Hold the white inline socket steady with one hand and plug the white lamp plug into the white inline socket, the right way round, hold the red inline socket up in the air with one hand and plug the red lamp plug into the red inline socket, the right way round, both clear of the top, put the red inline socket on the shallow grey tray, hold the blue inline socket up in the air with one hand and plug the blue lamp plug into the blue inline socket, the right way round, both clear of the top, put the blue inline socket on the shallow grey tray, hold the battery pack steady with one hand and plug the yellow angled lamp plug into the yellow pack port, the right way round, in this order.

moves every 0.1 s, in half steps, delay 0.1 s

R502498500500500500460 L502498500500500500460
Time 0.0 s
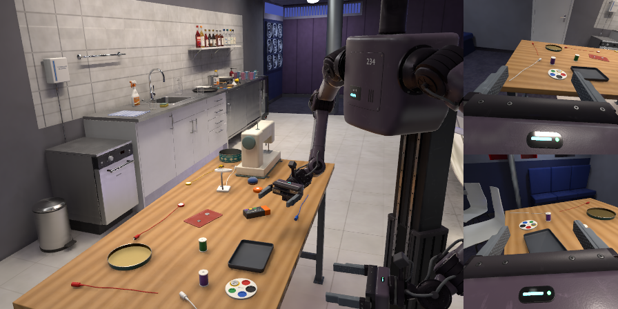C517 R534643565438507422421496562110e595566645 L555643444408507539538497592110e660568424

R497498494498500496460 L493496507500502498460
R488498481495498487460 L478494518502506496460
R476496463490494475500 L456488536505510494500
R463494444486492462460 L434480554505514490460
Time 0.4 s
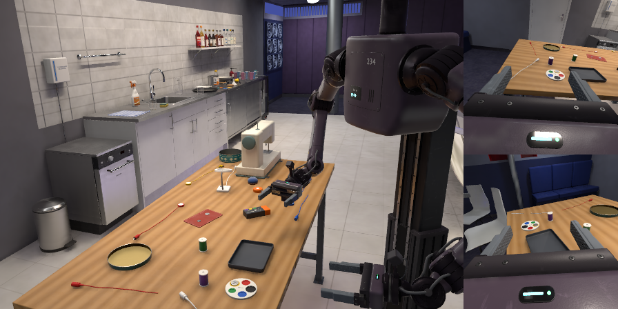C517 R531642561441510420420507560086e593566645 L550641449410509543542495590085e657568423

R460492434486490454460 L425476565504520484460
R463490430489490449462 L429474569500524482464
R470488435493490447500 L441474568496524481500
R478486440497490447500 L455474566490524479500
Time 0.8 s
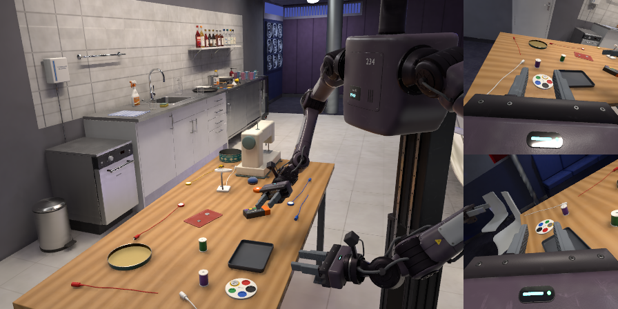C517 R522641545453523415426542552034e585565645 L534636464420519557555488582034e647568417

R487484448503492448500 L470474561484526476500
R492484459511496447500 L481476552478526478500
R495484471517498447500 L492480539470524477500
R500482484523502452500 L504484524464522476500
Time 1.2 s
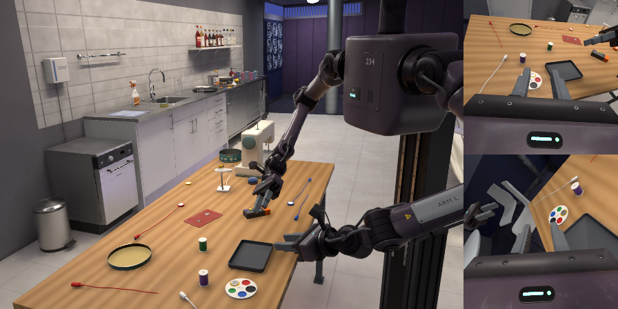C517 R519637536469544416447566554034e577562645 L529631475437542565568490573034e637564412

R500482502528506457500 L516488506460520478500
R500482518532510461500 L523488486458518480500
R500480536535516469500 L529486469453514483500
R497476550539520476500 L533484451449512487500
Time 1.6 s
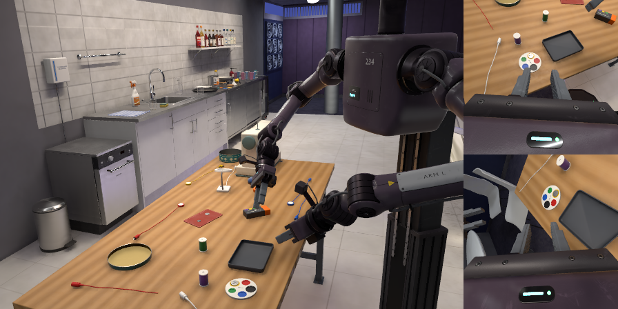C517 R518633539480570432472563573034e570556646 L533629473453571553577502564034e631557407

R492472563542526482500 L537480435445510486500
R484464577541530490500 L536476423445508490500
R479458586538532498500 L535468413444504494500
R475450592538536506500 L533460407444502496500
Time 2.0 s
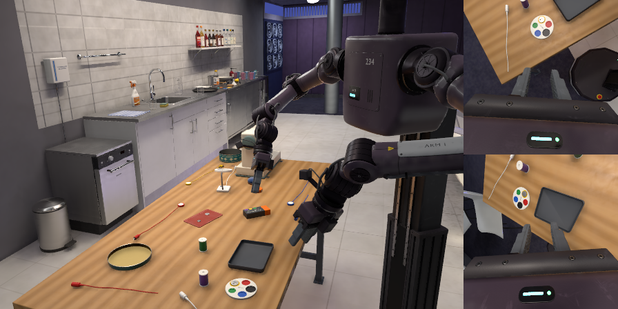C517 R515626556474589462496539592034e567548648 L540623456461590520581523554034e631547403

R475444592535536512500 L531452407446502499500
R473438592532536517500 L529448408448502501500
R476446576524530517500 L524452424458500502500
R483460553517520512500 L517464449470498501500
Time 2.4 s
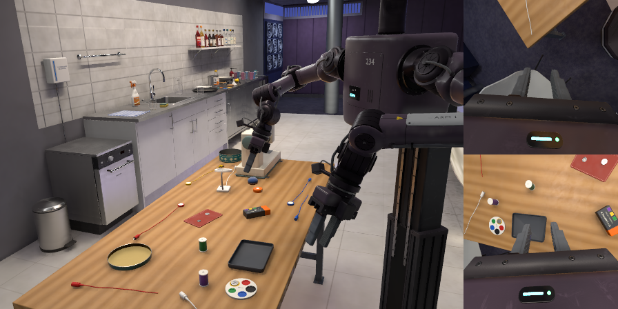C517 R509613575458590492518517597034e566540650 L546613436460591486581542541034e633539401

R489476529509512507500 L511480473484500500500
R497492510 L503494490
R502500502 L502500498498500500500
hold
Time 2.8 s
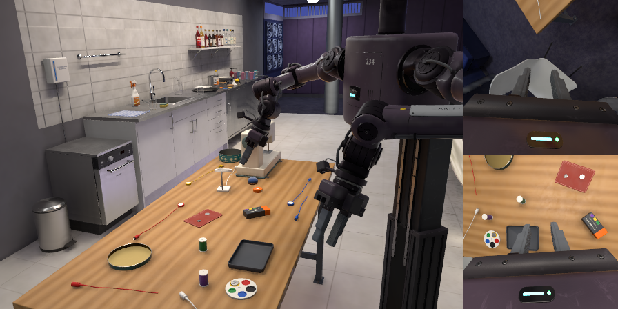C517 R507610579455589498522514596034e566540650 L547610432460589479581545537034e633538401

hold
hold
hold
R506500501 L504500502
hold
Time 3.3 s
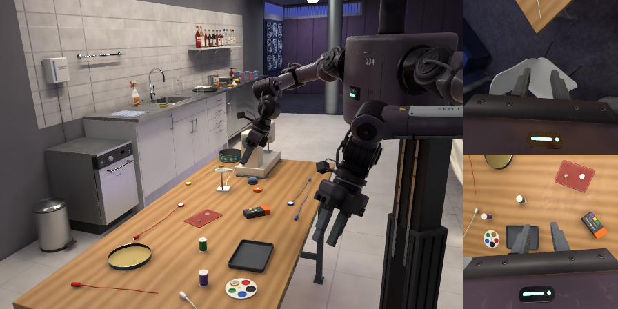C517 R508610579455589498522514596034e566540650 L547610433460589479581545537034e633538401

L504498500
hold
hold
hold
B498498500
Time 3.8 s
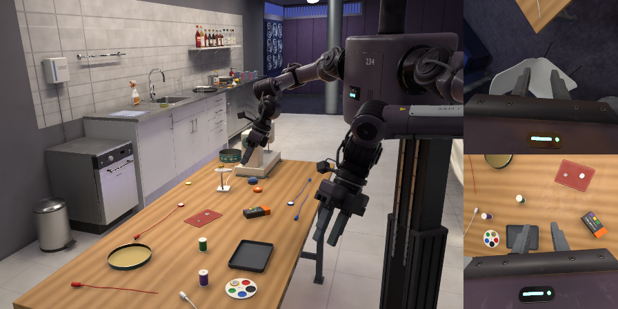C517 R508610579455589498522514596034e566540650 L548610433460589479581545537034e633538401

B496496501
B493493501
B490491501
B487488502
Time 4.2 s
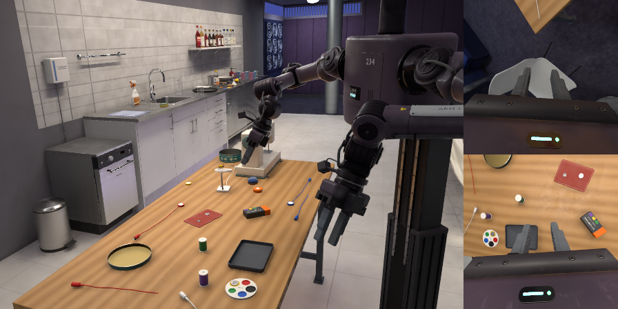C517 R509610581455589498522514597034e568540653 L549610435460589479581545538034e635538404

B485485503
B482482503
B479480503
B477478503
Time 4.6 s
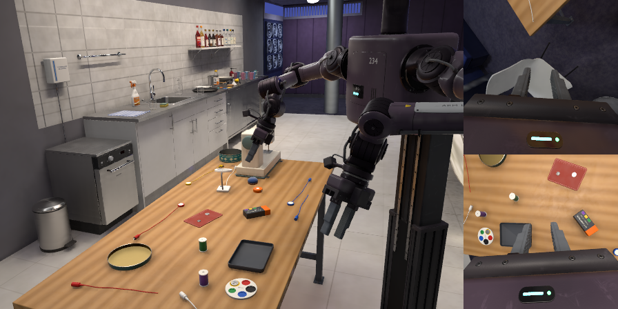C517 R514610589455589497521514597034e572540662 L555610443460589478581545538034e642538414

B475475504
B472473505
B469471505
R504498504 B467468505
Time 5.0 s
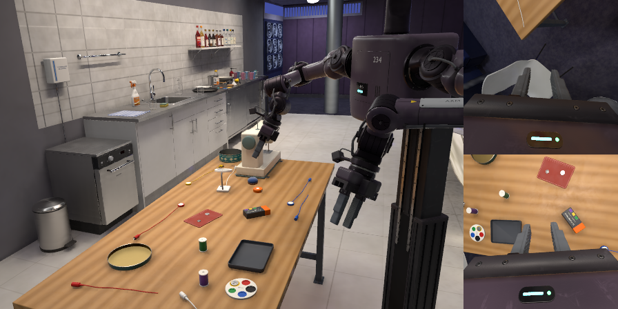C517 R522610601455589497520514597034e579540676 L565610456461589478580545539034e653538429

B465466505
B463465506
B462463506
B460460506
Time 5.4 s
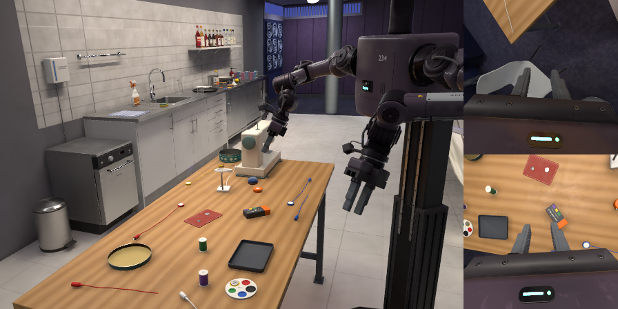C517 R532610619455589496518514597034e588540695 L578610475461589477579545541034e666538449

B458458507
B456458507
B454456507
B453454507
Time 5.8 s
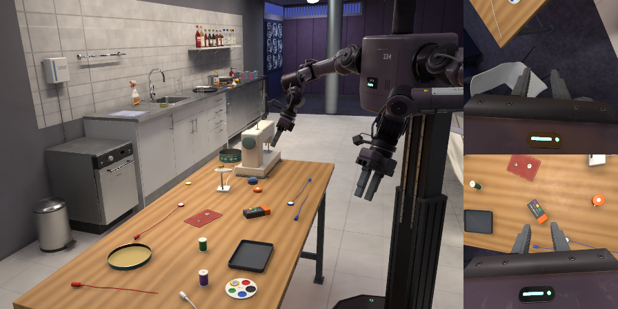C517 R543610640455589495516514598034e599540718 L592610497461589476579545542034e682538474

B452453508
B451453508
B450452508
B449450508
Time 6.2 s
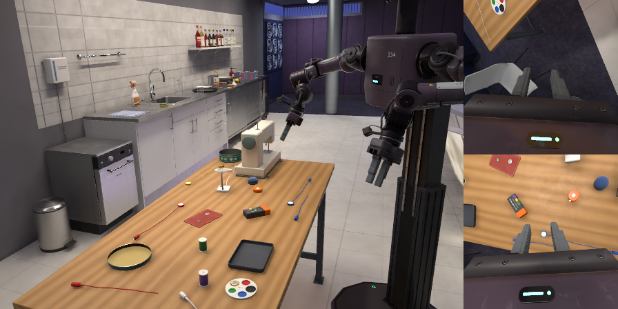C517 R557610665455589494514514598034e610540744 L609610522462589475577545544034e699538501

B449449508
B448450508
B448450508
B447449508
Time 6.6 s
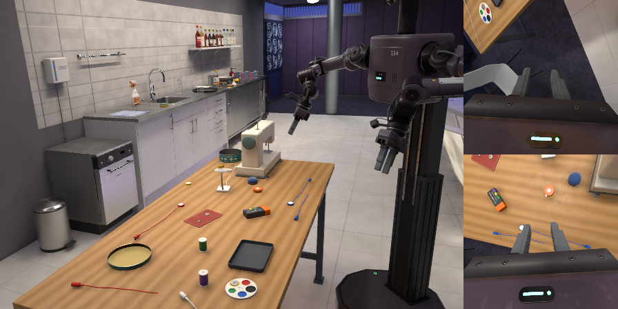C517 R569610691456589493511514598034e621540771 L625610550463589474576545546034e716538532

B447448508
B447448508
B448449508
B448449508
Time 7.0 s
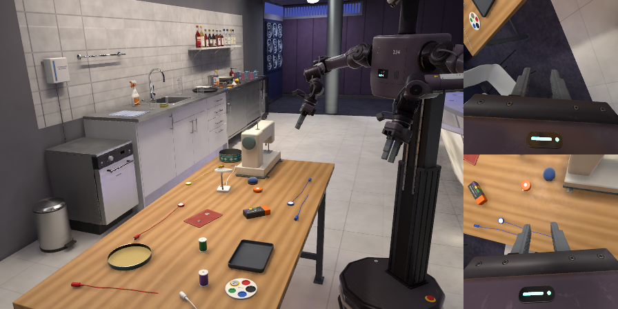C517 R582610718456589491509514599034e631540800 L641610579463589473575545548034e732538563

L502500500 B448449508
B449450509
B450451508
B450452508
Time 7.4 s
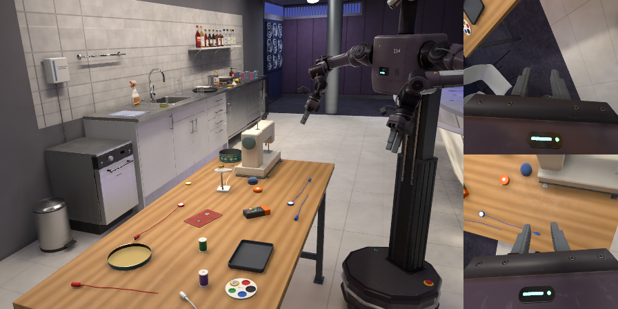C517 R594610745456589490506514599034e640540828 L657610607464589472574545550034e748538593

B451453508
B453454507
B454455507
B455457507
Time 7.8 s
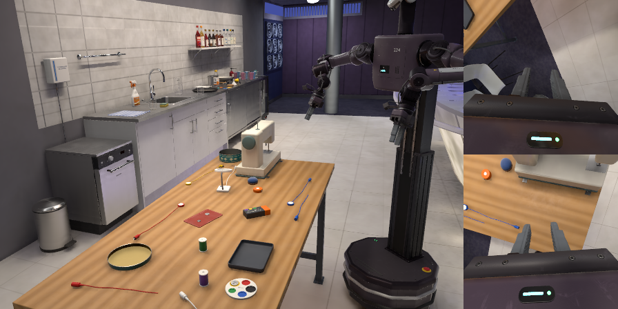C517 R604610770456589489504514599034e649540854 L670610634465589472573545552034e761538622

B457459507
B459460506
B461461506
B463463506
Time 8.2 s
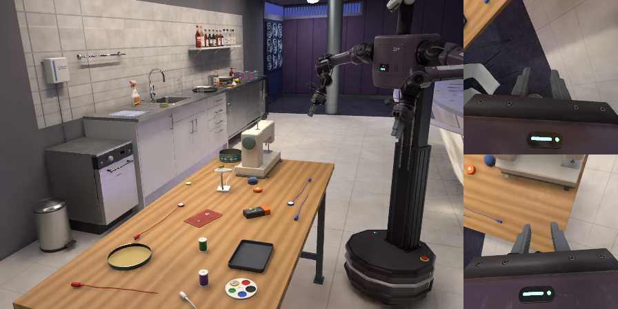C517 R612610793456589488502514599034e655540877 L681610658465589471572545553034e772538647

B464465506
B466468505
B469470505
B471472505
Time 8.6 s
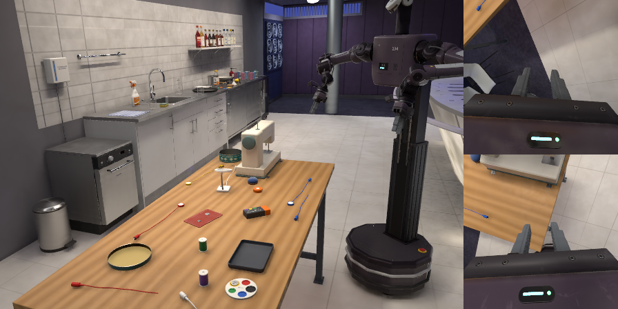C517 R619610812457589487500514599034e660540895 L690610678466589470571545554034e781538668

B473474504
B476477503
B479479503
B481482503
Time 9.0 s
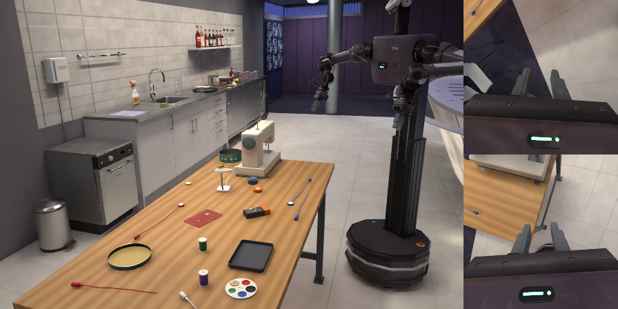C517 R624610825457589487499514599034e664540909 L696610693466589470570545555034e787538683

B483484503
B486487502
B489489502
B492492502
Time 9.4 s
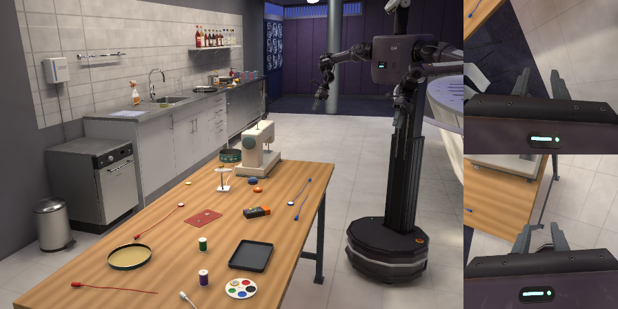C517 R626610834457589487498514599034e666540917 L700610701466589470570545556034e791538692

B495495501
B498498500
B499499500
B500497501
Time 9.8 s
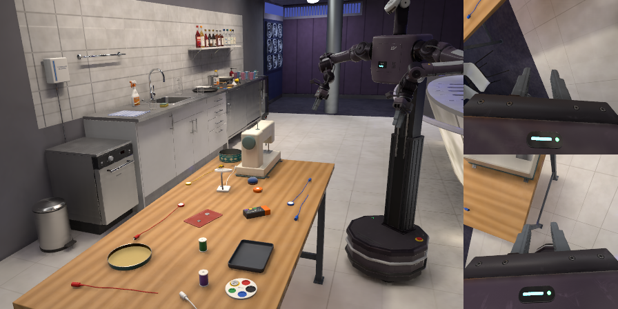C517 R627610836457589487498514599034e666540919 L701610704466589469569545556034e792538694

B500494503
B500492505
B500489506
B500486507
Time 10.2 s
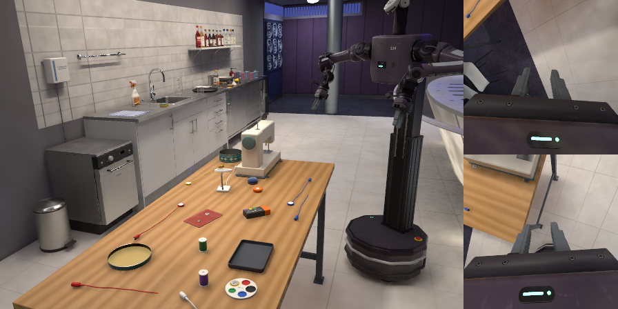C517 R626610836457589486497514599034e663540921 L701610705467589469569545557034e792538697

B500483508
B500481509
B500478511
B500476512
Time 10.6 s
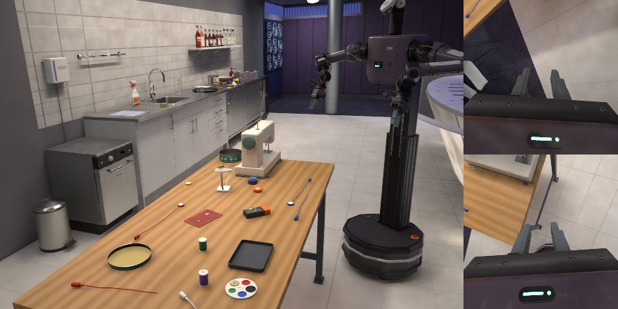C517 R621610840458589485494514599034e656540925 L700610711468589468567545559034e791538706

B500473514
B500471515
B500468516
B500466517
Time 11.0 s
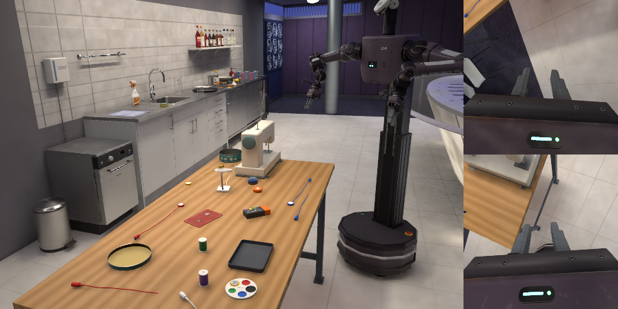C517 R614610845458589483490514599034e645540932 L699610719469589467565545562034e790538719

B501464518
B501461519
B500459521
B500457522
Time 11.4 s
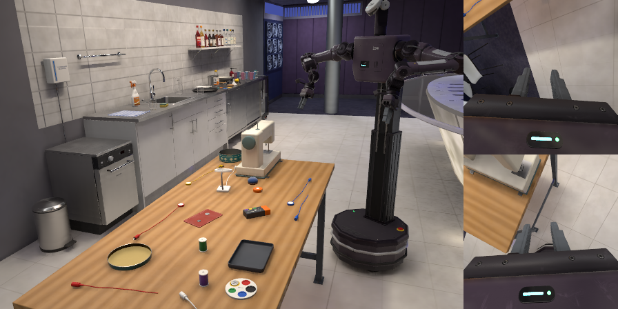C517 R604610851459589481484514598034e629540940 L697610731471589465561545565034e787538736

R502500504500500502500 B501455523
B501453524
R500500502 B500451525
B500449525
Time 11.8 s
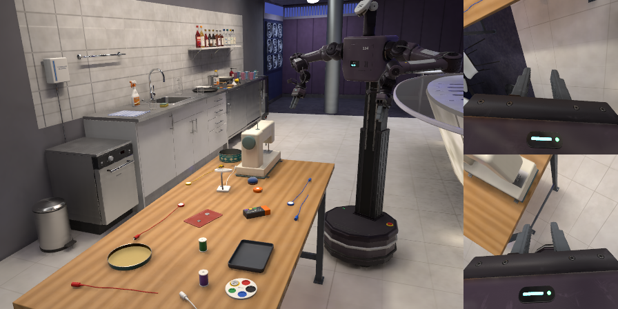C517 R592610858460589478477514596034e610540948 L693610744474589463556545569034e783538757

B501447526
B501445527
B501444528
B501443529
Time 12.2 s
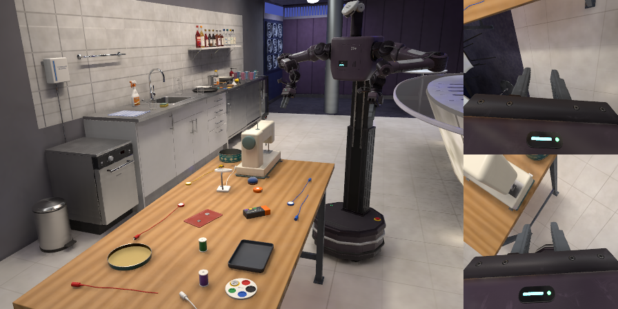C517 R577610865462589475469514594034e587540956 L687610760477589461550545574034e775538780

B501442530
B501440531
B502439531
B502438531
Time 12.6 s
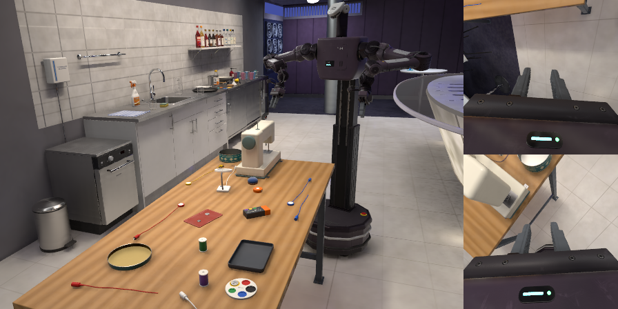C517 R560610870465589471460514591034e560540962 L679610777481589459543545578034e765538805

B501437532
B501436532
R502498502 B501435533
B502434533
